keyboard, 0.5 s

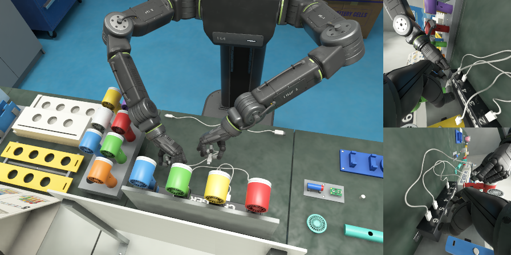R -148 811 376, -16 75 -64, 97 0 -23, 12, tips 14 22 90, 14 57 92, 5 37 62, -8 33 56, -18 33 50. L -24 764 379, -16 76 -62, 97 1 -24, 3, tips 15 -28 91, 15 -49 92, 5 -38 52, -9 -36 47, -19 -35 43. Base. Camera 1701, -8 83 54, 99 10 0

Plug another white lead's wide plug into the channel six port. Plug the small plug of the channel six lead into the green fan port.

R> f21 s6 L> x3
